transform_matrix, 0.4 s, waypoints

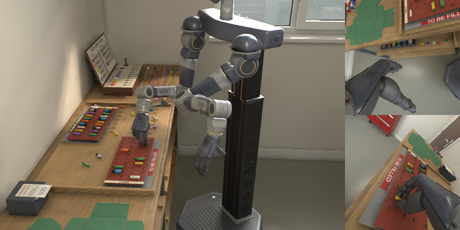R 455 -22 51, 0 0 -100, 58 82 0, 7, tips 15 35 124, 23 56 125, 6 58 125, -10 41 59, -21 40 54. L 342 380 134, -42 0 -91, -91 0 42, 96, tips 15 12 123, 21 -106 124, 4 -106 125, -13 -107 122, -28 -104 102. Base. Camera 1062 1412 965, -42 -79 -44, -88 47 -1
right matrix: -0.816 0.578 -0.005 0.455 0.578 0.816 0.003 -0.022 0.005 0.000 -1.000 0.051; gripper: 0.007; thumb: 0.015 0.035 0.124; index: 0.023 0.056 0.125; middle: 0.006 0.058 0.125; ring: -0.010 0.041 0.059; little: -0.021 0.040 0.054
left matrix: 0.000 -0.906 -0.424 0.342 -1.000 -0.001 0.001 0.380 -0.001 0.424 -0.906 0.134; gripper: 0.096; thumb: 0.015 0.012 0.123; index: 0.021 -0.106 0.124; middle: 0.004 -0.106 0.125; ring: -0.013 -0.107 0.122; little: -0.028 -0.104 0.102
base: 0.000 0.000 0.000

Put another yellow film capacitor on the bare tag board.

right matrix: -0.816 0.578 -0.004 0.455 0.578 0.816 0.003 -0.022 0.004 0.000 -1.000 0.050; gripper: 0.010; thumb: 0.015 0.033 0.124; index: 0.024 0.058 0.125; middle: 0.006 0.060 0.124; little: -0.021 0.041 0.053
